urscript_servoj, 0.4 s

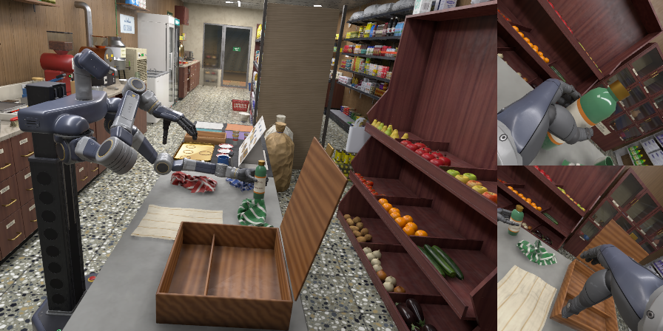R joints 40 103 -42 113 69 -111 61, 446 -141 388, 26 0 -97, 97 1 26, 96, tips 15 -12 123, 21 106 124, 4 106 125, -13 107 122, -28 104 102. L joints 14 50 -11 32 113 -30 -17, 798 190 118, 53 -85 -1, -85 -53 1, 47, tips 14 -11 124, 20 -73 125, 4 -73 126, -13 -75 122, -27 -84 110. Torso joints 520. Base. Camera 664 -1398 745, 4 94 -33, 100 -1 8
servoj([0.6909, 1.8064, -0.7286, 1.9640, 1.2091, -1.9443, 1.0612]) # right
rq_move(0) # right
set_thumb([0.015, -0.012, 0.123]) # right
set_index([0.021, 0.106, 0.124]) # right
set_middle([0.004, 0.106, 0.125]) # right
set_ring([-0.013, 0.107, 0.122]) # right
set_little([-0.028, 0.104, 0.102]) # right
servoj([0.2410, 0.8764, -0.1922, 0.5535, 1.9730, -0.5216, -0.2944]) # left
rq_move(130) # left
set_thumb([0.014, -0.011, 0.124]) # left
set_index([0.020, -0.073, 0.125]) # left
set_middle([0.004, -0.073, 0.126]) # left
set_ring([-0.013, -0.075, 0.122]) # left
set_little([-0.027, -0.084, 0.110]) # left
set_torso([0.520])
set_base([0.000, 0.000, 0.0000])

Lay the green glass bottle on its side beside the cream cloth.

servoj([0.7926, 1.7595, -0.7070, 2.0094, 1.2636, -1.8964, 1.0057]) # right
servoj([0.3278, 0.8407, -0.3625, 0.7672, 1.8093, -0.4519, 0.0148]) # left
rq_move(169) # left
set_thumb([0.017, -0.047, 0.116]) # left
set_index([0.020, -0.054, 0.120]) # left
set_middle([0.004, -0.061, 0.122]) # left
set_ring([-0.012, -0.071, 0.121]) # left
set_little([-0.028, -0.087, 0.110]) # left
set_torso([0.521])
set_base([0.000, 0.000, -0.0002])
